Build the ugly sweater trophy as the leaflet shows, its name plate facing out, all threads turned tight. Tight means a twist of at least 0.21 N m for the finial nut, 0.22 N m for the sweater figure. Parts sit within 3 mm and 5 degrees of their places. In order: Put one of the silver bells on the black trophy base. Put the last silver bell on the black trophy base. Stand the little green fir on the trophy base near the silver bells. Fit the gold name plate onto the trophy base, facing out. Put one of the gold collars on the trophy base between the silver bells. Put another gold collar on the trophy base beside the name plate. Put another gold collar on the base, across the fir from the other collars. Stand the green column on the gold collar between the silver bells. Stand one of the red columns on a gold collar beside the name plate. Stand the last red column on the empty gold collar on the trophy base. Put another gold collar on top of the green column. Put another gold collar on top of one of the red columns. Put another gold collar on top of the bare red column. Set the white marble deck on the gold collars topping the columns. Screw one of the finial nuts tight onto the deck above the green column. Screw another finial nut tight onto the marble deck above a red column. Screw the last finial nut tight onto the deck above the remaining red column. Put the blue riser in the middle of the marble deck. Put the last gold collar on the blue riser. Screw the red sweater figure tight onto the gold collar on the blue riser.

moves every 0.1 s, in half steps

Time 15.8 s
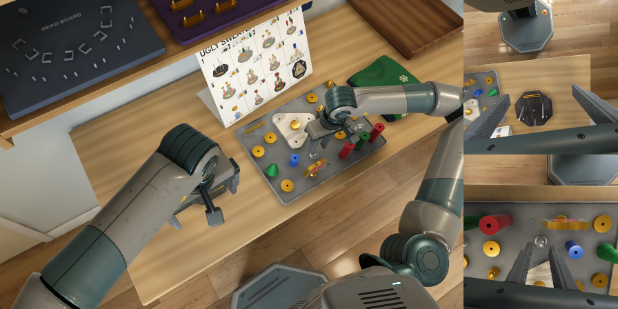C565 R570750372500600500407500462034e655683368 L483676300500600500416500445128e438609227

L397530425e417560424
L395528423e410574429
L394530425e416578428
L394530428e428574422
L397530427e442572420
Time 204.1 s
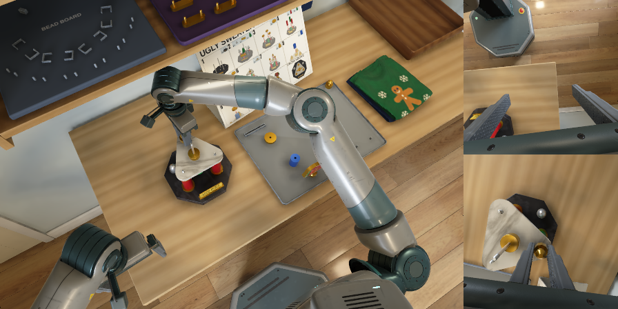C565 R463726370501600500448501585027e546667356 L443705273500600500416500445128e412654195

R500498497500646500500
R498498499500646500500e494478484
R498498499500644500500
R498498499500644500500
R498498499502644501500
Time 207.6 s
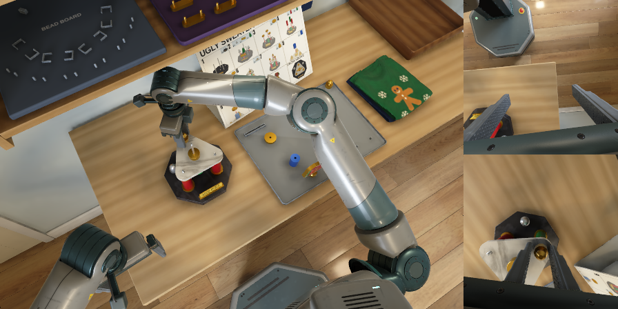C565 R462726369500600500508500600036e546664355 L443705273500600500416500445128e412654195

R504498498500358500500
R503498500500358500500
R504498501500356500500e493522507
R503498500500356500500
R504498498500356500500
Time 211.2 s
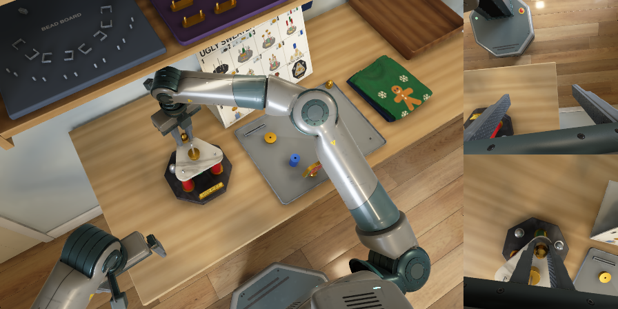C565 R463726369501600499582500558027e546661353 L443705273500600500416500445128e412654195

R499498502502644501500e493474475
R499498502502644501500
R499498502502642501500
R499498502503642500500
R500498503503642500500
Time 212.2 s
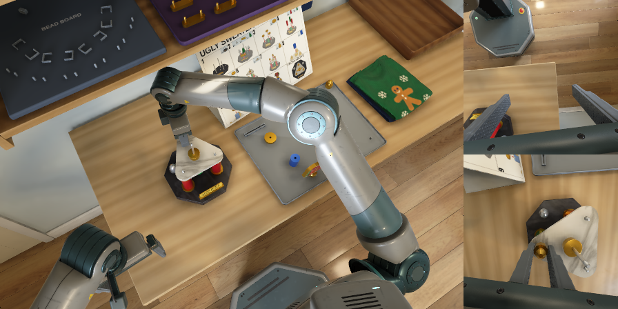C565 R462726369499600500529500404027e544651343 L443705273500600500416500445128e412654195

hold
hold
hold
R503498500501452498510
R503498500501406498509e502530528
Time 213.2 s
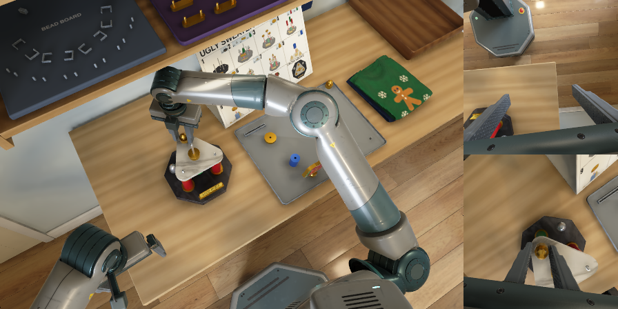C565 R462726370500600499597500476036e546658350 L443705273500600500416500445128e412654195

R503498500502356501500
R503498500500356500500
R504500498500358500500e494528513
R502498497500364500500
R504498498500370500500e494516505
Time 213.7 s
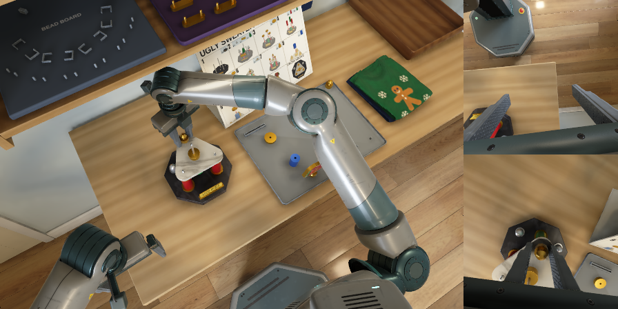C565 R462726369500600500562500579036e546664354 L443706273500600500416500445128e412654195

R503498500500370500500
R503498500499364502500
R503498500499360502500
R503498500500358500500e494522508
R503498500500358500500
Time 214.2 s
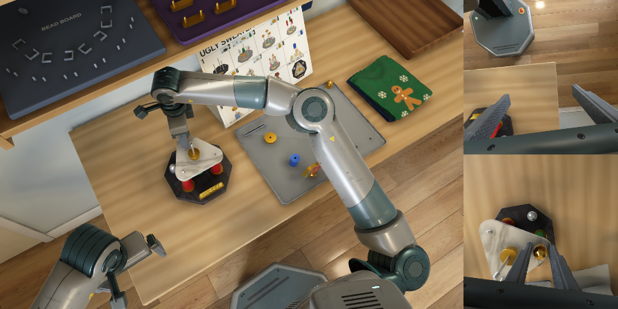C565 R462726370500600500466500594036e546667356 L443705273500600500416500445128e412654195

R504498498500356500500
R504500498500356500500
R503498500500356500500
R503498500500356500500
R503498500500358500500e492518504
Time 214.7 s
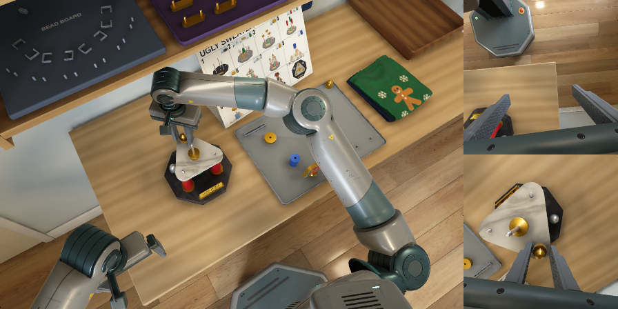C565 R462726369500600500401500516036e546672358 L443705273500600500416500445128e412654195

R503498500500358500500
R503498500500358500500
R503500500500356500500
R503500500500358500500
R503498500500390500500
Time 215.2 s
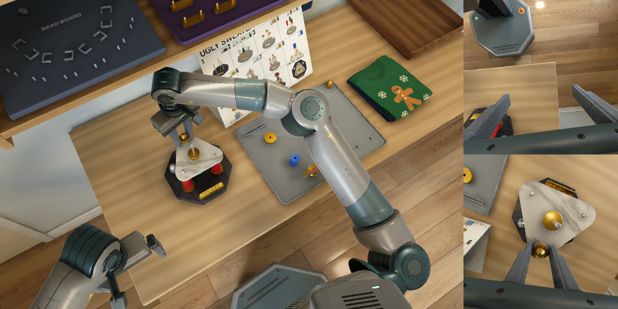C565 R462726370500600500436500423036e546675360 L443705273500600500416500445128e412654195

R503498500500436500500
hold
hold
hold
hold
R504498498502548501464
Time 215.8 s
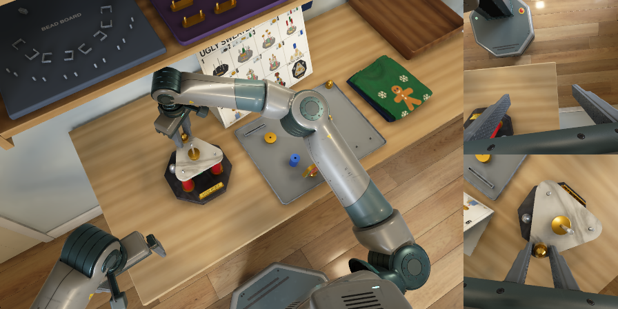C565 R462726370500600500452500412036e545676360 L443705273500600500416500445128e412654195

R504498498502594501500e497486493
R502498497500628500500
R502498497500640500500
R502498497500644500500
R501498496500644500500
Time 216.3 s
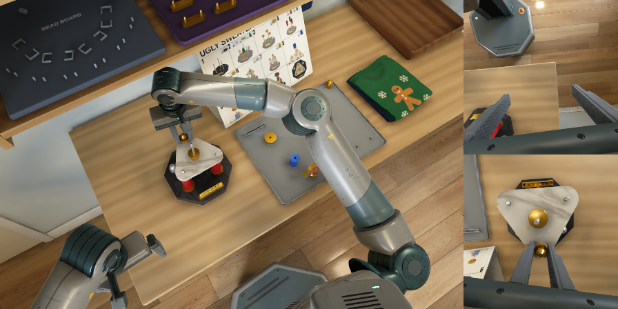C565 R463727370501600500403501478027e546673359 L443705273500600500416500445128e412654195

R501498496500644500500e494482488
R501498496500644500500
R499498494500644500500
R499498494500644500500
R498498496500644500500
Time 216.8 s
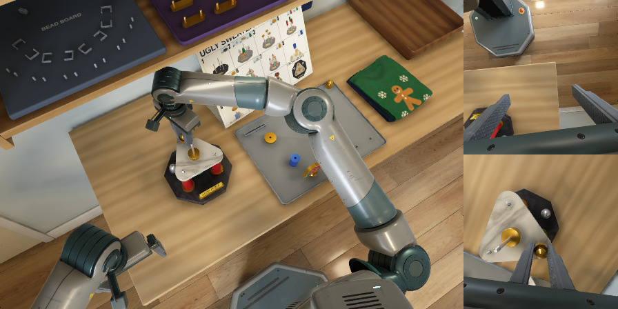C565 R463727370501600500432501574027e546669357 L443705273500600500416500445128e412654195

R498498496500644500500
R497498498500644500500e494480484
R495498497502644501500
R495498497502644501500
R496498499500644503500
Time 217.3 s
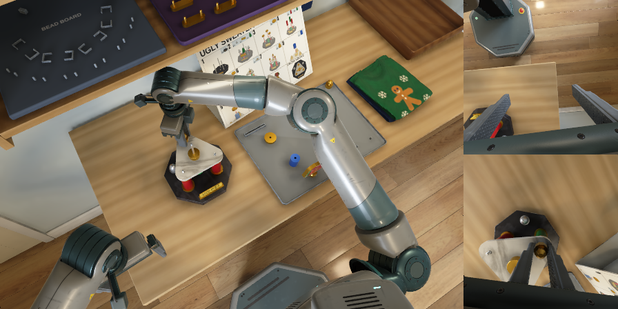C565 R463727369501600499521500598027e546665355 L443705273500600500416500445128e412654195

R496498499500644503500
R496498499502644501500
R496498502502644501500e493476478
R496498502502644501500
R496498502502644501500
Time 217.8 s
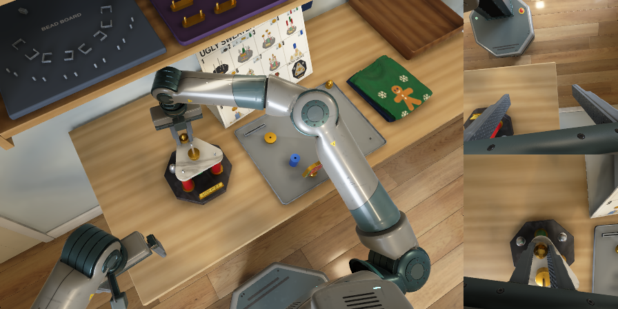C565 R463727369500600499598500520027e546660351 L443705273500600500416500445128e412654195

R498498503503644500500
R499498502503644500500
R499498502503644500500
R500498503503644500500e484474467
R500498503501638498500
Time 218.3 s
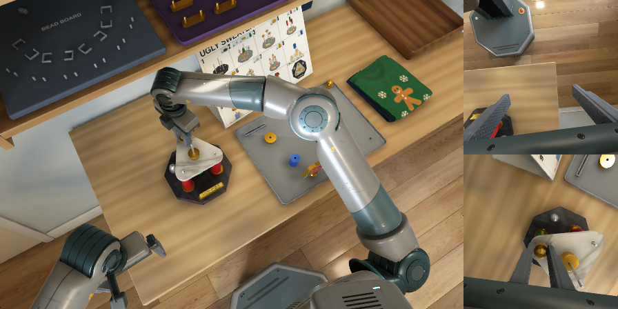C565 R462727369499600500566500425027e545654347 L443705273500600500416500445128e412654195

R502498501501598498500
R502498501501554498500
hold
hold
hold
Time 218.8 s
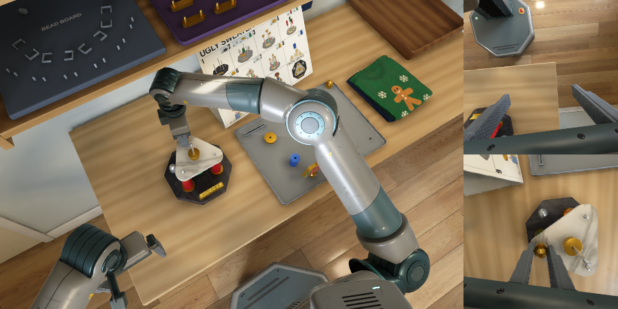C565 R462727369500600500528500404027e544652343 L443705273500600500416500445128e412654196

hold
R502498501502452501510
R502498501502404501509
R503498500500368500500
R503498500500358500500
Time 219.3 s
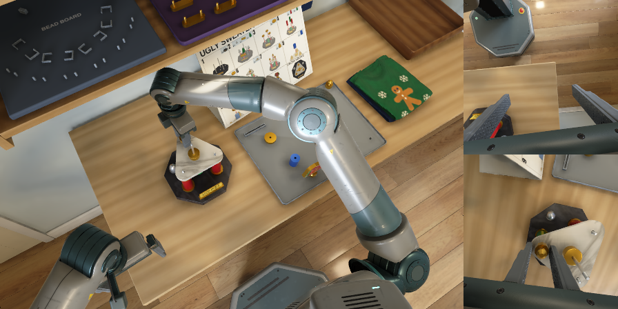C565 R462727370500600500565500424036e545654346 L443705273500600500416500445128e412654195

R504498498500356500500
R503498500500356500500e501530523
R502498497500354500500
R501498498499354502500
R503498500499354502500
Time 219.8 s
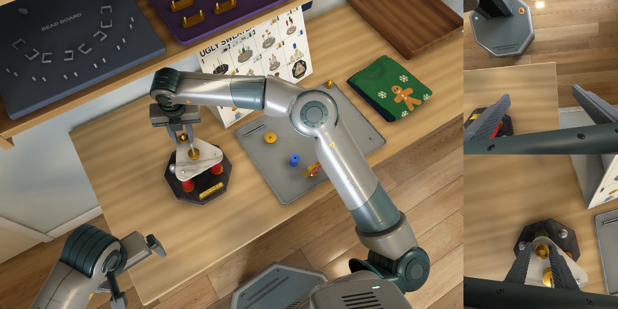C565 R462727369500600500598500521036e546660351 L443705273500600500416500445128e412654195

R503498500500356500500
R504498498500356500500e494526513
R502498497500356500500
R503498500500356500500
R503498500500354500500
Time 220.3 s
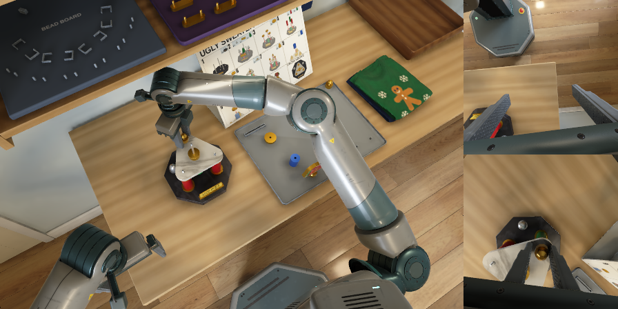C565 R462727369500600500529500596036e546665355 L443705273500600500416500445128e412654195

R504498501500354500500
R503498500500354500500
R504498498500356500500
R504500498500356500500e494520505
R503498500500356500500
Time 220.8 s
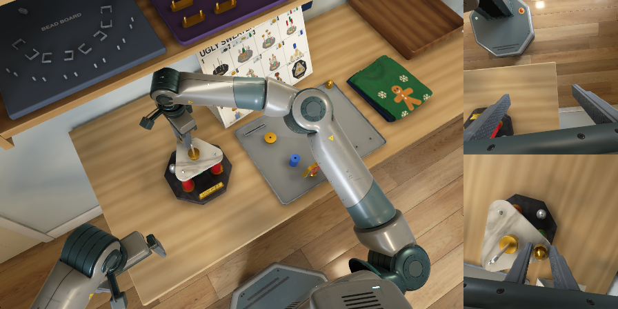C565 R462727369501600500430500571036e546670358 L443705273500600500416500445128e412654195

R503498500500354500500
R503498500500354500500
R503500500500362500500
R503498500500402500500
hold
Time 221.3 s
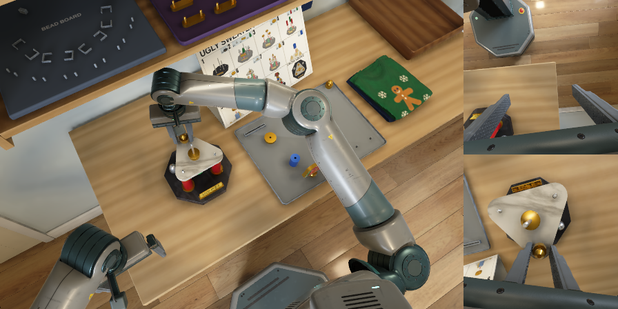C565 R462727369500600501402500479036e546674359 L443705273500600500416500445128e412654195

hold
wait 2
R503498500500500500500
hold
hold
R504498498500544500464
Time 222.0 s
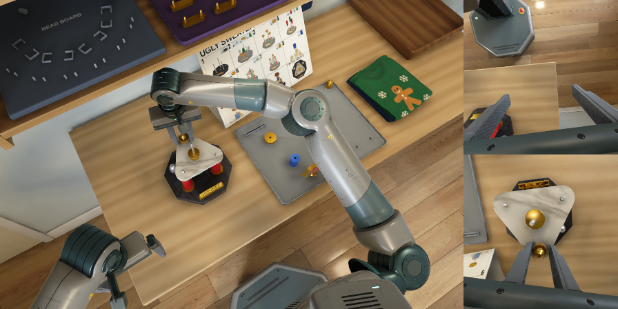C565 R462727369500600500404500473036e545674359 L443705273500600500416500445128e412654195

R504498498500590500500e496488492
R503498500500624500500
R500498497500634500500
R500498497500636500500
R500498497500636500500
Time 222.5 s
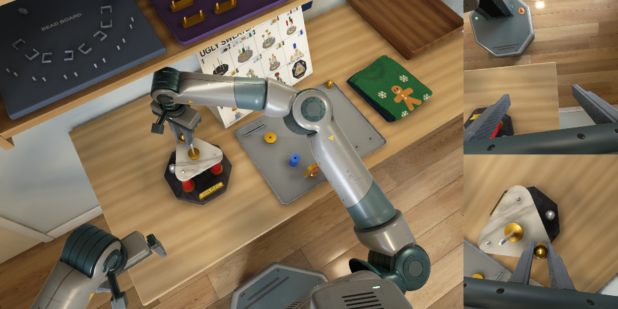C565 R463727370501600500418501558026e546671358 L443705273500600500416500445128e412654195

R498498496500638500500
R498498496500638500500e496480485
R498498496500638500500
R497498498502636501500
R497498498502636501500
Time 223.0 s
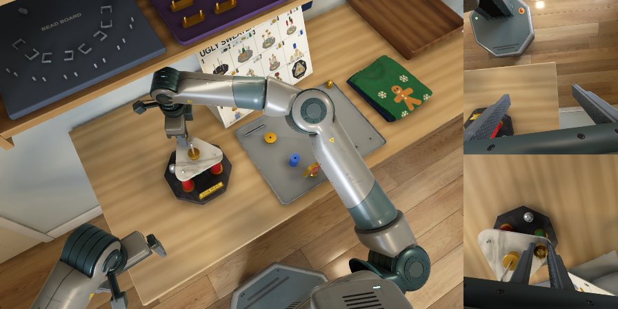C565 R463727369501600500496500600026e546667355 L443705273500600500416500445128e412654195

R498498499500638503500
R500498497500638503500
R500498497500638503500
R500498497500636503500e497476483
R500498497502636501500
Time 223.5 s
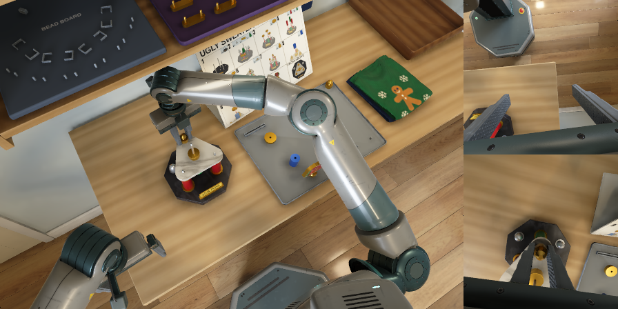C565 R462727370500600499583500556025e546663353 L443705273500600500416500445128e412654195

R500498497502636501500
R498498496502636501500
R498498496502638501500
R498498496502630501500
R498498496502592501500
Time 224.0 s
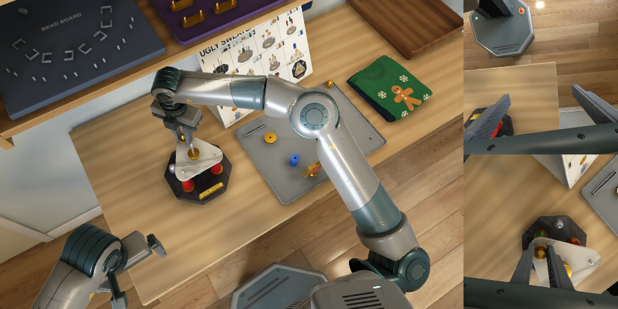C565 R463727370500600500589500454025e546657349 L443705273500600500416500445128e412654195

R498498496502550501500
hold
hold
hold
hold
hold
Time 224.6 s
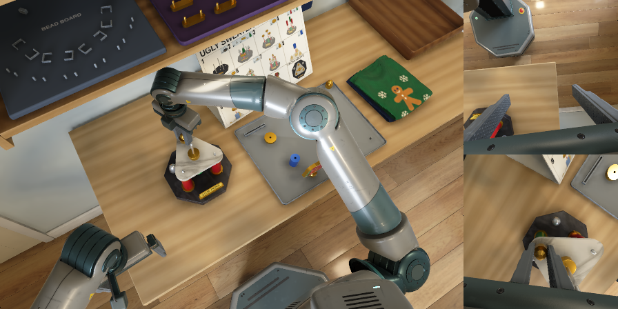C565 R463727370500600500582500443025e545656348 L443705273500600500416500445128e412654195

hold
R497498498499500502512
hold
R498498496
hold
hold
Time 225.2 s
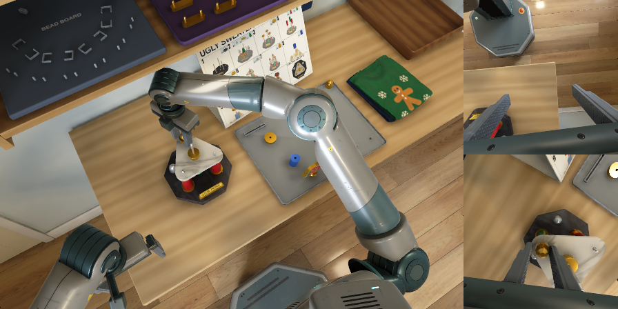C565 R462727369500600500582500443037e545656348 L442706272500600500416500445128e412654195

R517492517500496500500
R533484540500488500500
R563486557500472500500e549498532
R592494560500454500500e581490545
R618508551500442500500
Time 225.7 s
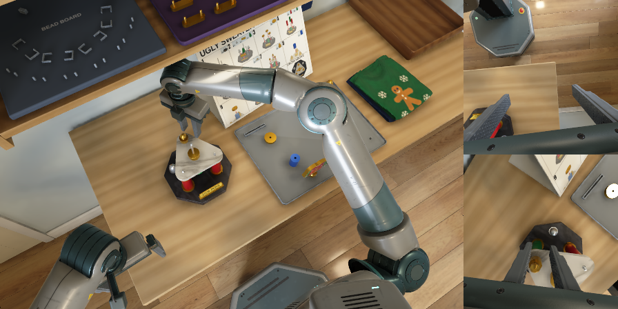C565 R470725377500600500589500454037e553655353 L443706273500600500416500445128e412654195

R630520541500438500500
R635526534500436500500
R636528530500436500500
R636528530500436500500
R636530530500438500500
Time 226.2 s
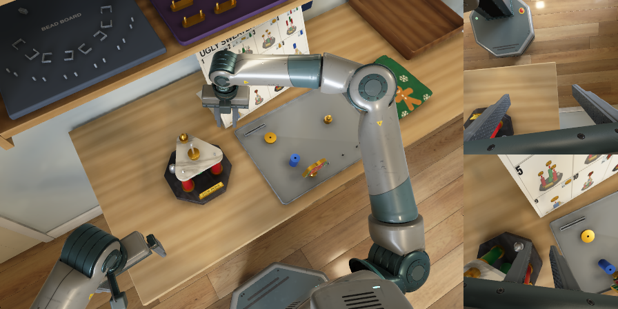C565 R498731385499600500600501500037e581655364 L443705273500600500416500445128e412654195

R637530531498438499500e626528533
R639530529498438499500e625532527
R639530529498438499500e624536522
R636530530500438500500e623542516
R636530530500438500500e621544509
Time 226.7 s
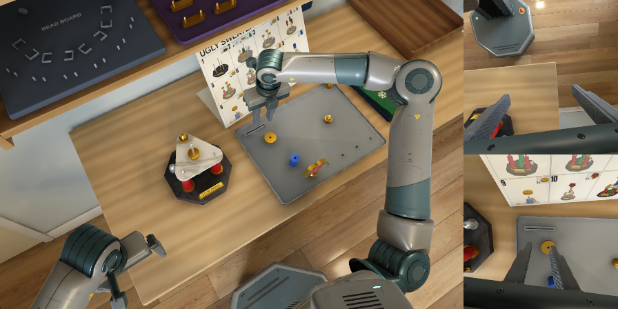C565 R527737392499600500590501544037e610661370 L443705273500600500416500445128e412654195

R636530530500436500500
R636528530501436498500
R636530530501436498500
R634530529500438497500
R636530530498438499500e606556482
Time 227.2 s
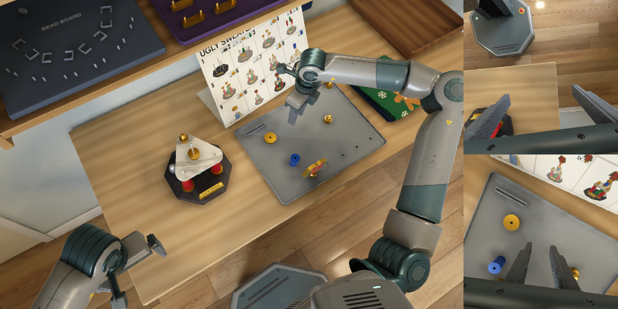C565 R556744399499600500560500580037e636673369 L443705273500600500416500445128e412654195

R634530529498438499500e601552475
R631528529500438500500
R616524526501444498500
R597520519501454498500
R564514513501470498500
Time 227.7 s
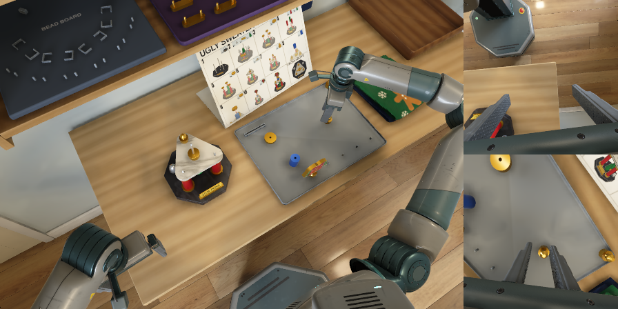C565 R582750405499600499521501598037e656684363 L443705273500600500416500445128e412654195

hold
R512500501
hold
hold
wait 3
R497498498
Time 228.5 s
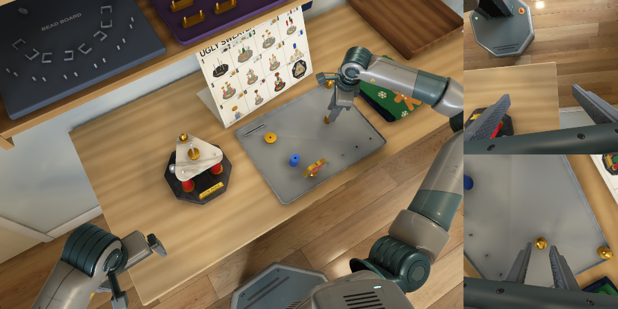C565 R586751406500600500515500599037e659686362 L443705273500600500416500445128e412654195

hold
R497498498
hold
hold
R500522497
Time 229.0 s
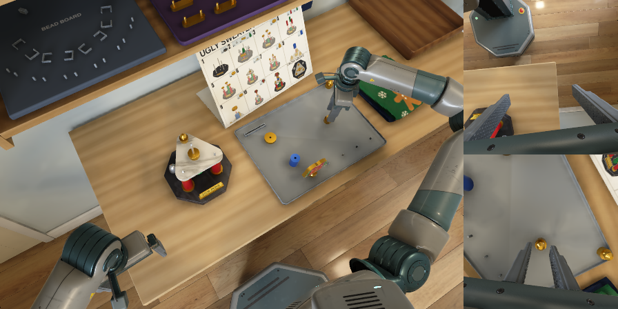C565 R586751406500600500515500599037e659686362 L443705273500600500416500445128e412654195

R498546499
R500556497
R501548498e500510503
R501528498
R501512498
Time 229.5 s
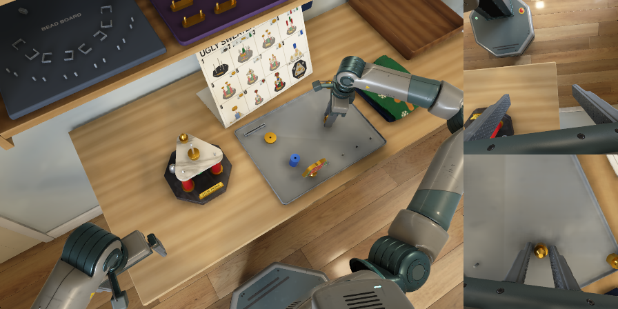C565 R586761406500600499515500599037e659689363 L443705273500600500416500445128e412654195

hold
hold
hold
R500498497500498500463
hold
hold
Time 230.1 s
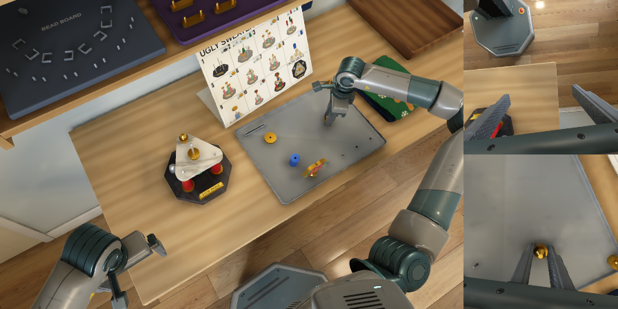C565 R586761406500600500514500599027e659689363 L443705273500600500416500445128e412654195

hold
R500482497500496500500
R500454497500488500500
R479432488500476500500
R446428472500462500500
R415434454500452500500
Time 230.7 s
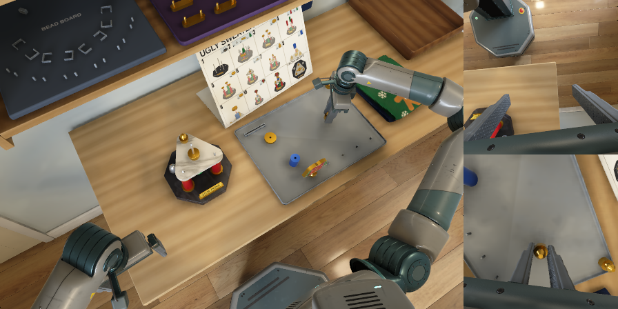C565 R584754405500600500505501600027e657685363 L443705273500600500416500445128e412654195

R394442445500446500500e427448524
R388448440500446500500e419446524
R387450438500446500500e413446522
R386450436499446502500e409452521
R386450436499446502500e406454519
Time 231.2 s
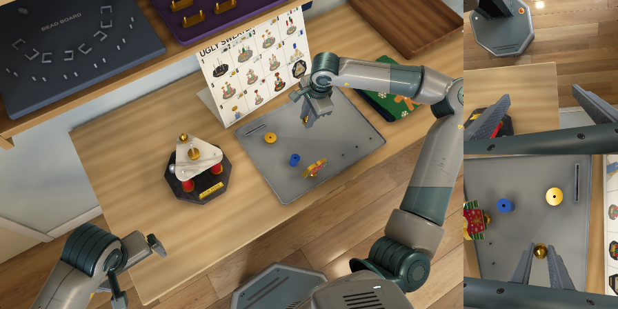C565 R559741392501600500463500593027e640674368 L443705273500600500416500445128e412654196

R386450439499446502500e401456516
R386450439499448502500e399458512
R386450439500448500500e394462508
R386452439500448500500e392464504
R387452438500446500500e390466500
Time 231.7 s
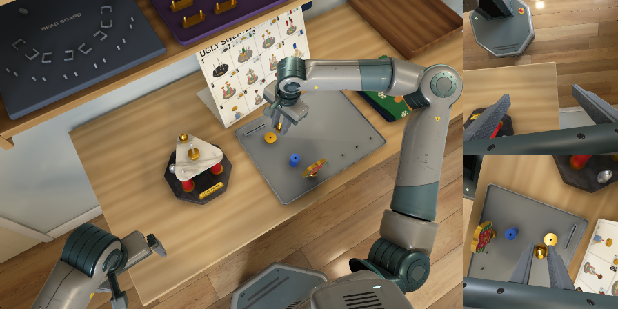C565 R534731379501600500430501571027e618665370 L443705273500600500416500445128e412654195

R388452440499446502500e389470498
R389450439499446502500e390474493
R388450440499448502500e386476488
R387450438500448503500e383478481
R386452439502446501500e381482477
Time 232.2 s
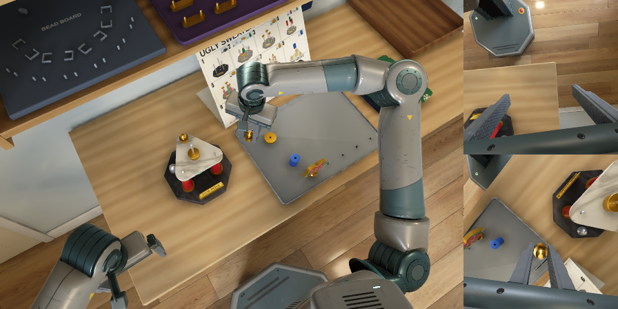C565 R510721367501600500408501539027e594659368 L443705273500600500416500445128e412654195

R387456438502446501500e379486473
R385464438500444500500e377492470
R385478438499444502500e377502467
R383494437499444502500e376512464
R385512438500444503500e379522463
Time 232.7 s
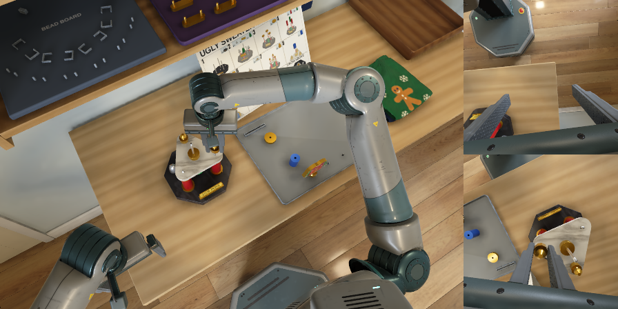C565 R485714354501600500400501498027e568657362 L443706273500600500416500445128e412654195

R388528440502446501500e383532464
R402536445502452501500e397534466
R419536455500460503500e415534472
R446526469499472502500e443526480
R473514483
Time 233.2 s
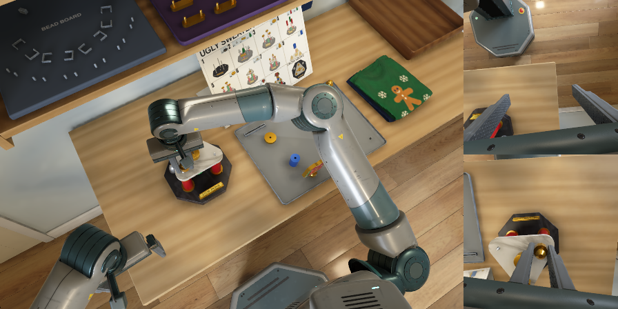C565 R464721343501600500406501465027e548663355 L443706273500600500416500445128e412654195

R492504494
hold
hold
hold
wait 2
R506498502
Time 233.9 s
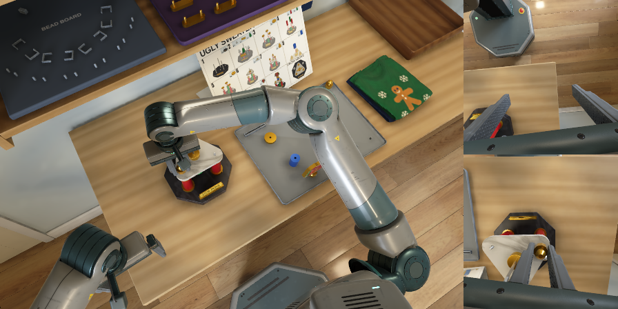C565 R463722342501600500407501463027e546663354 L443705273500600500416500445128e412654195

hold
hold
hold
hold
R505502496
R505506496
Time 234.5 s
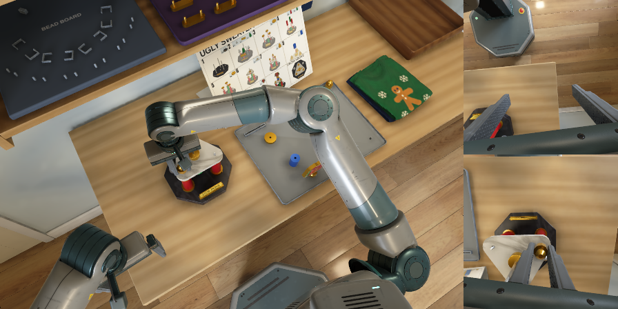C565 R463722343501600500407501463027e547664355 L443705273500600500416500445128e412654195

R505510496
R504512498
hold
R503504500
hold
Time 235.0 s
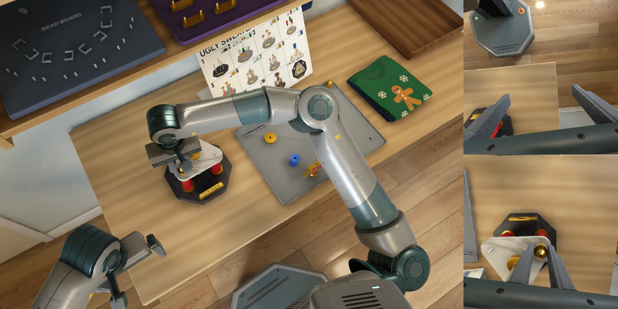C565 R464724342501600500407501463027e547664355 L443705273500600500416500445128e412654195

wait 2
R503504500
R504508498
hold
R504504498
hold
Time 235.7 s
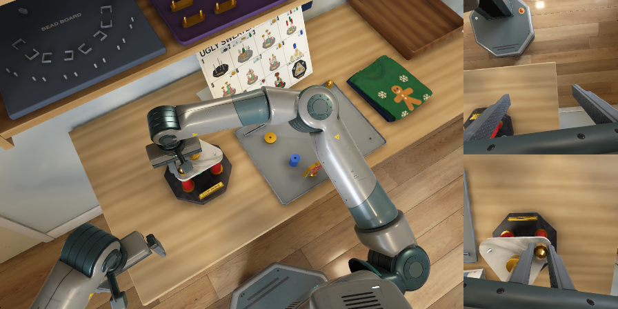C565 R464725342500600500407500463027e547665356 L443705273500600500416500445128e412654195

R504500498500498500500
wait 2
R504500498500500500500
hold
R504500498500506500500
R504500498500542500500
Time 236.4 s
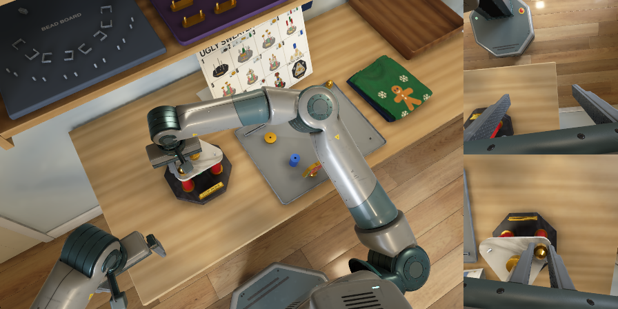C565 R464725342500600500407500463027e547665356 L443705273500600500416500445128e412654195

R504500498500586500500
R504500498500620500500e500472483
R504500498500634500500
R504500498500640500500
R504500498500640500500e498466474
